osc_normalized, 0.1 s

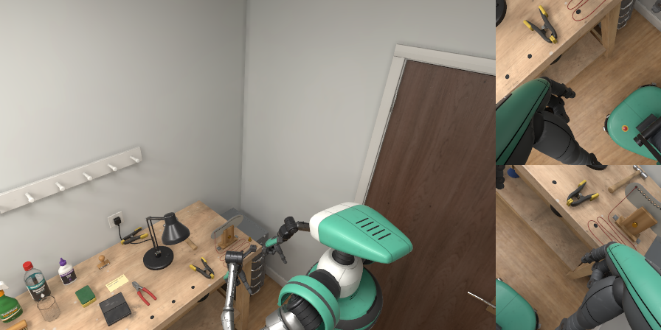R 344 -105 212, -30 9 -95, 94 23 -27, 72, tips 15 -12 123, 15 106 124, 6 43 75, -10 40 67, -21 39 60. L 347 124 220, -52 -4 -85, -84 21 50, 72, tips 15 12 123, 15 -106 124, 6 -44 75, -10 -40 66, -21 -39 60. Base. Camera -214 813 1406, 54 -66 -52, -76 -65 3

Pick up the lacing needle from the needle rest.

[0.000, 0.000, 0.000, 0.000, 0.000, 0.000, -0.48, 0.000, 0.000, 0.000, 0.000, 0.000, 0.000, 0.000, 0.000, 0.000, 0.000, 0.000, 0.000, 0.000, 0.000, 0.000, 0.000, 0.000, 0.000, 0.000, 0.000, 0.000, -0.50, 0.000, 0.000, 0.000, 0.000, 0.000, 0.000, 0.000, 0.000, 0.000, 0.000, 0.000, 0.000, 0.000, 0.000, 0.000, 0.093, -0.058, -0.006]
